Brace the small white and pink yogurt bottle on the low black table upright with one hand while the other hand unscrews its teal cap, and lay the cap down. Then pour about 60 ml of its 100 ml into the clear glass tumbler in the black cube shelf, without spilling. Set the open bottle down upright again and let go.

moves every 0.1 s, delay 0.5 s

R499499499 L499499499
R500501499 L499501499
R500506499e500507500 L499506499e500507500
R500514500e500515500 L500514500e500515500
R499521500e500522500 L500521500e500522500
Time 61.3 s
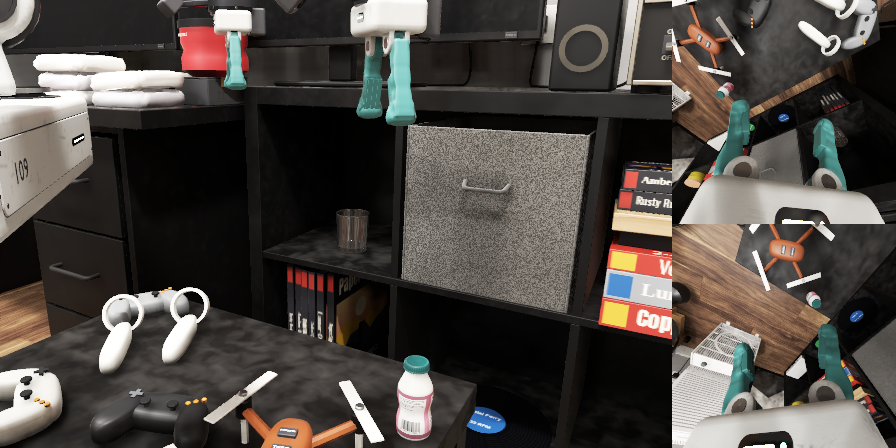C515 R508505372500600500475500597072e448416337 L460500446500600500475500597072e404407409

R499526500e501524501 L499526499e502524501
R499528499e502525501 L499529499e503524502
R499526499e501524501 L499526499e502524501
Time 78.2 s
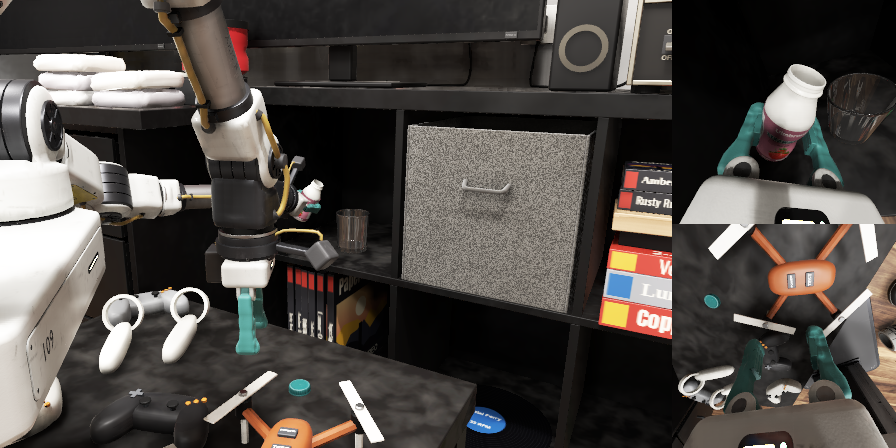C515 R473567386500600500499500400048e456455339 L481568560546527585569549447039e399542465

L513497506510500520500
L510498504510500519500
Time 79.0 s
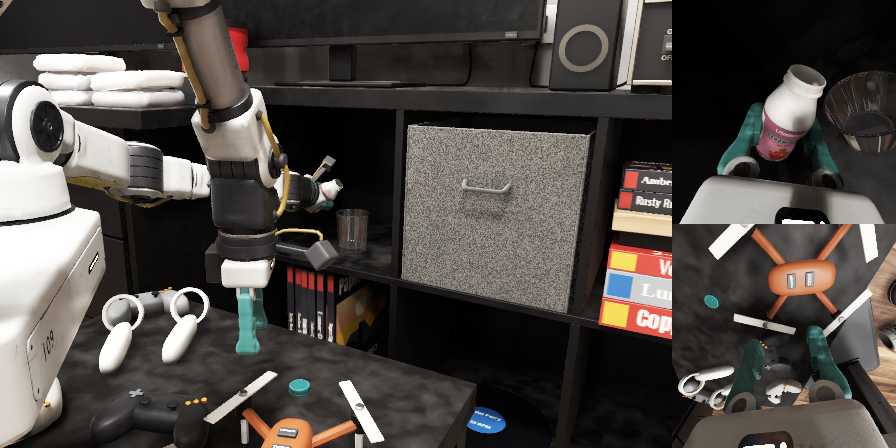C515 R473567386500600500499500400048e456455339 L490565564535527589548577457039e414533467

L500499499506499512500
L500498499506499512500
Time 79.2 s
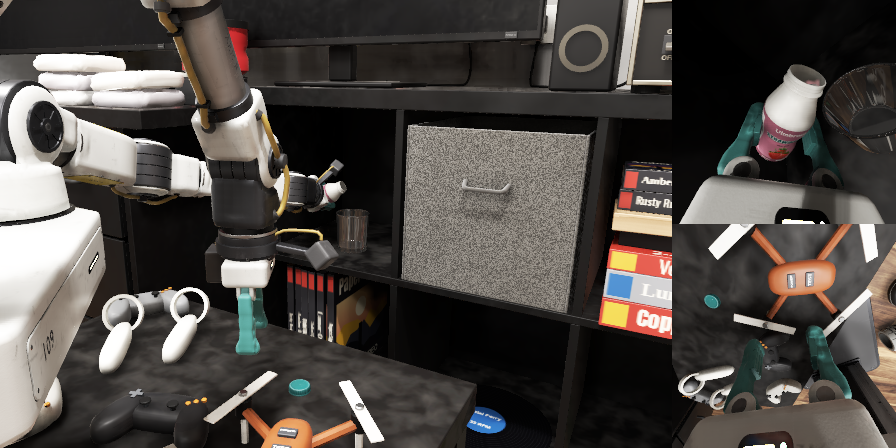C515 R473567386500600500499500400048e456455339 L491565564532527591539584462039e417532467

L500498498506500512500
L500498498505500511500
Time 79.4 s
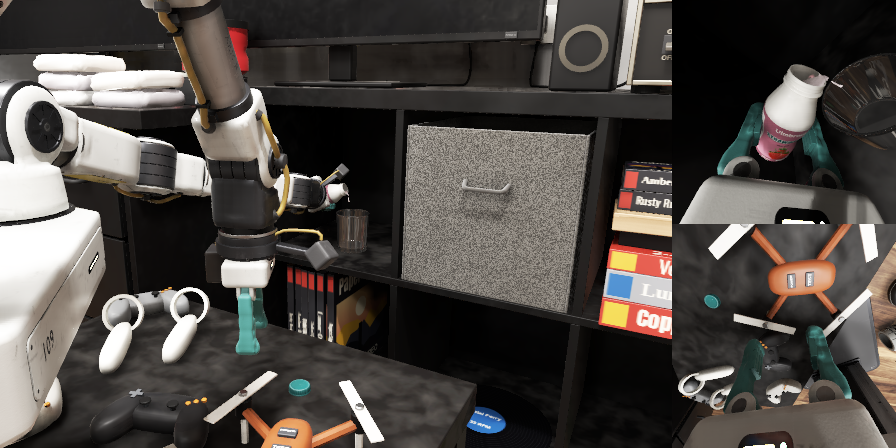C515 R473567386500600500499500400048e456455339 L492565564530525592530589466039e419532467

L500499498505500510500
L501498499504500508500
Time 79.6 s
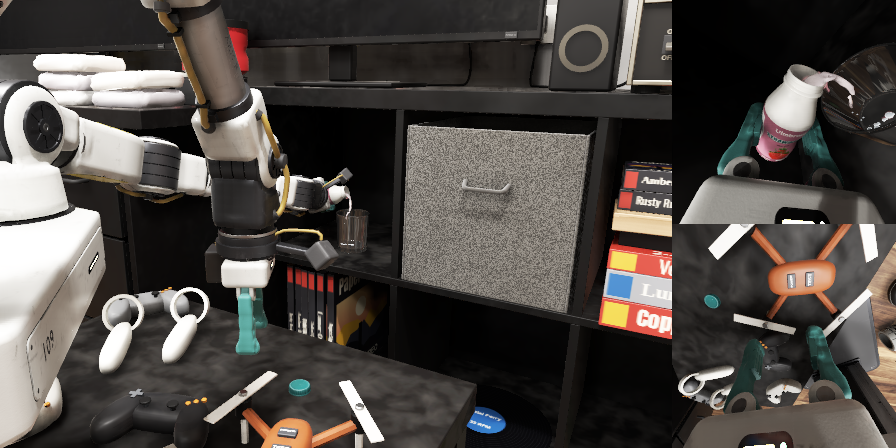C515 R473567386500600500499500400048e456455339 L492566564528524593522593470039e421531466

L500497499503500506500
hold
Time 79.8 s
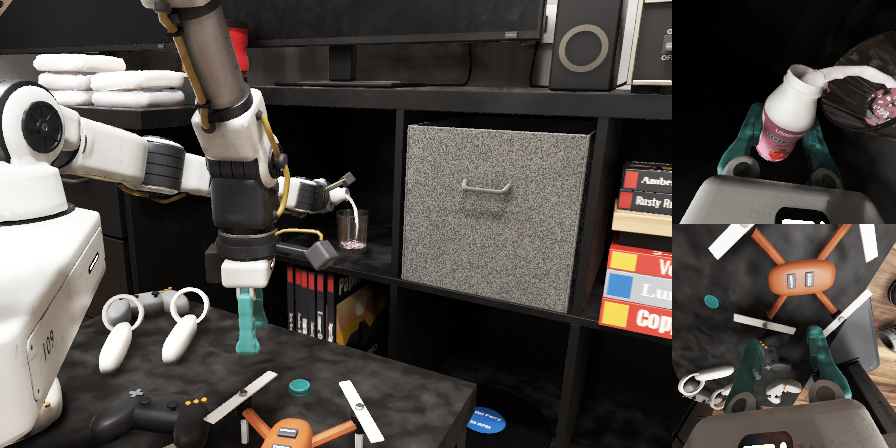C515 R473567386500600500499500400048e456455339 L492566564526522594515595473039e422531466

hold
hold
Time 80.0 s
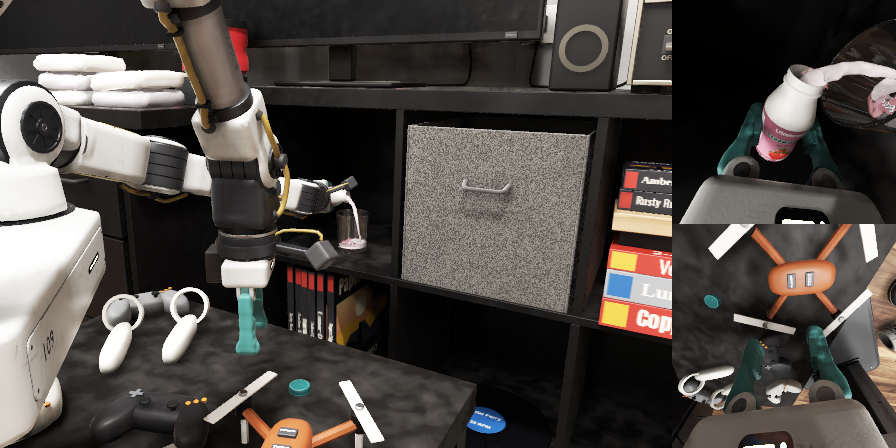C515 R473567386500600500499500400048e456455339 L492566564524521595508597477039e423531465

hold
hold
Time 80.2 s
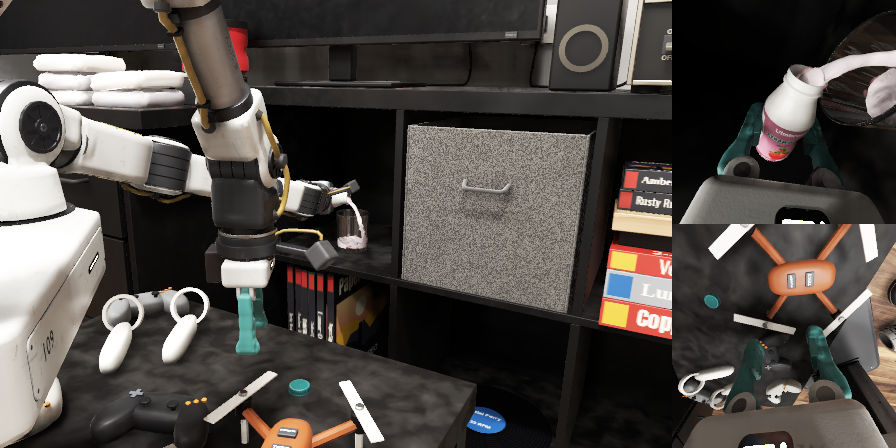C515 R473567386500600500499500400048e456455339 L492566564523519595502598480039e425531465

hold
hold
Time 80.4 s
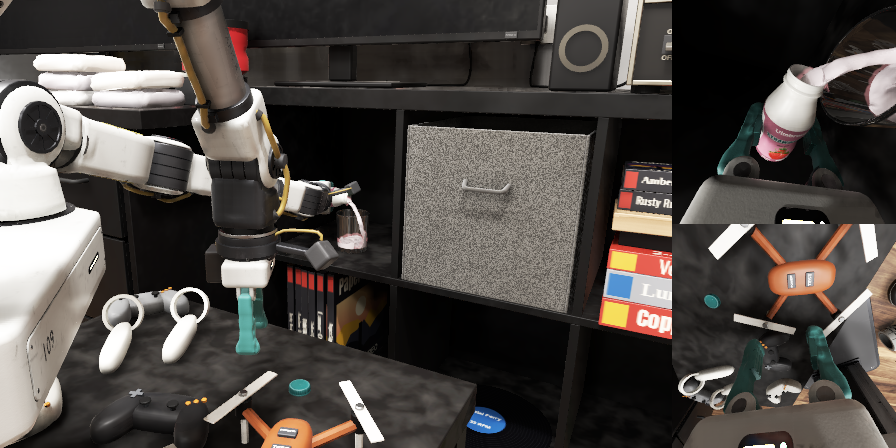C515 R473567386500600500499500400048e456455339 L493565564522519596499598481039e425531465

L499498499500500499500
L499498499497500493500
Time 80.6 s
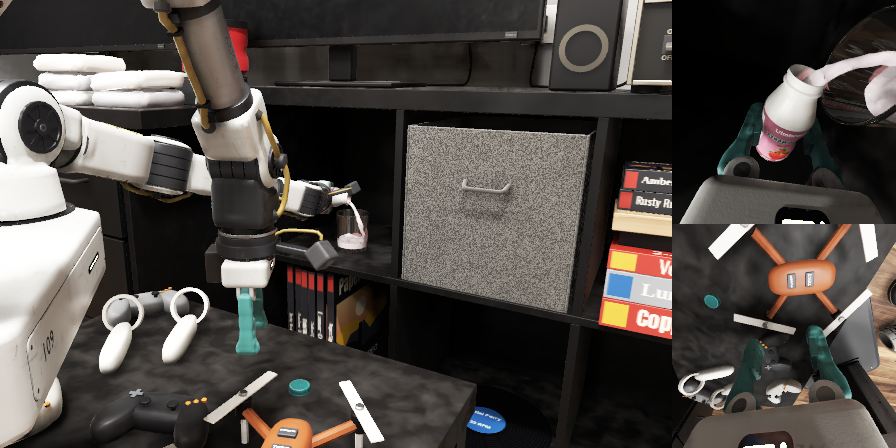C515 R473567386500600500499500400048e456455339 L492565564522519596499598481039e425531465

L498499500493500486500
L498499500491500482500e489505503
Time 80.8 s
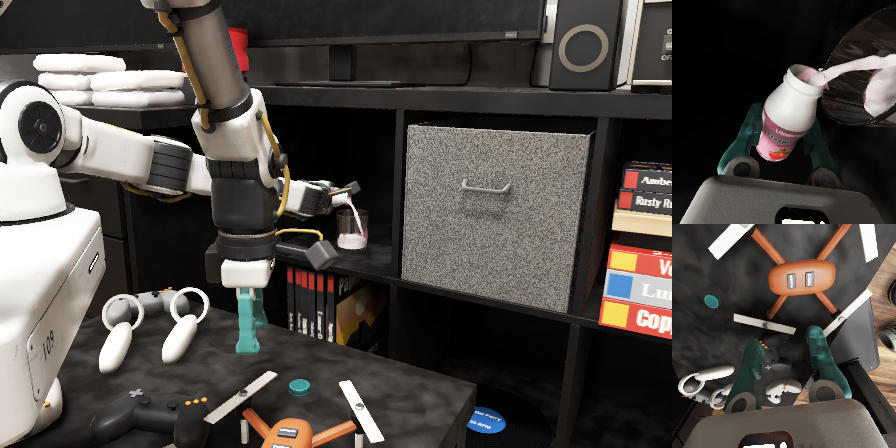C515 R473567386500600500499500400048e456455339 L493565564522519596499598481039e425531465

L498498500491500481500
L498497500491500481500
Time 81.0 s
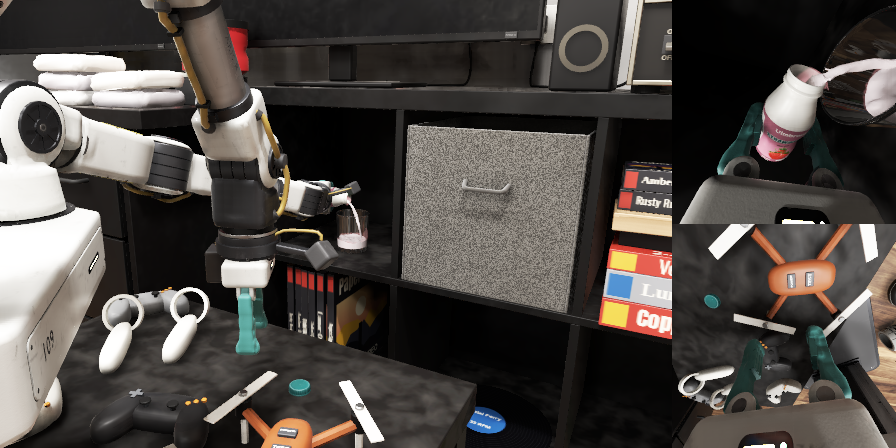C515 R473567386500600500499500400048e456455339 L493565564522519596499598481039e425531465

L497497500491500480500
L496498500491500480500
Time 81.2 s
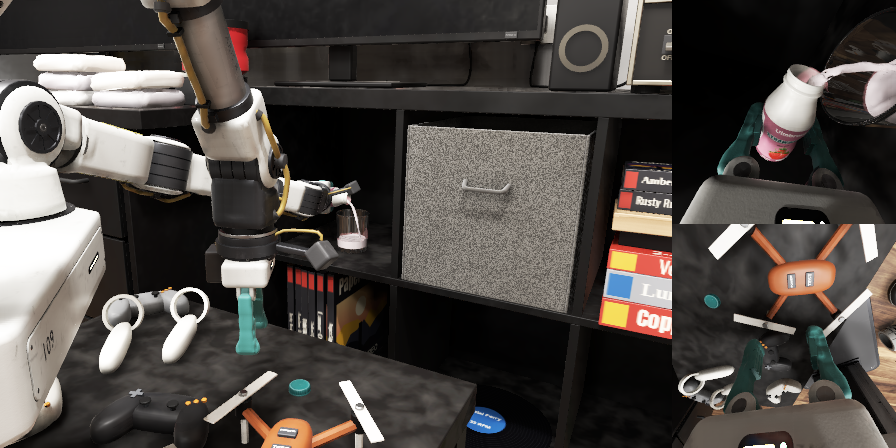C515 R473567386500600500499500400048e456455339 L492565564523519595502598480039e424531465

L495498499491500480500
L492498498491500481500
